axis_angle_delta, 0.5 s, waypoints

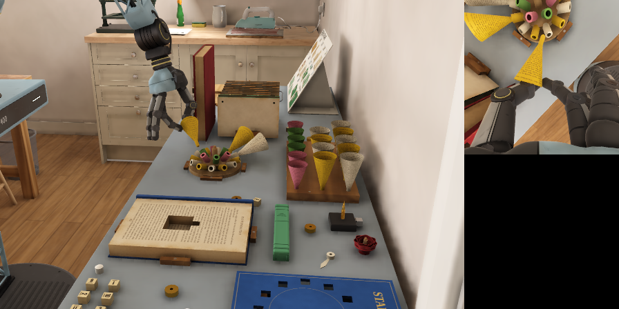R 612 154 905, 29 -17 -94, -83 -53 -16, 0, tips 0 -12 175, 30 98 175, 0 8 178, -30 94 177. Base. Camera 831 -1223 1379, -4 92 -38, 100 4 0

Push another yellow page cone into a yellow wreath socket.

position: 0.7 1.4 -1.3; rotation: 0.27 -0.40 0.88 4.1; gripper: 0.1; thumb: 0.0 0.6 -0.2; index: 0.0 0.0 0.0; middle: 0.0 -1.1 -0.5; ring: 0.0 0.0 0.0
base: 0.0 0.0 0.0
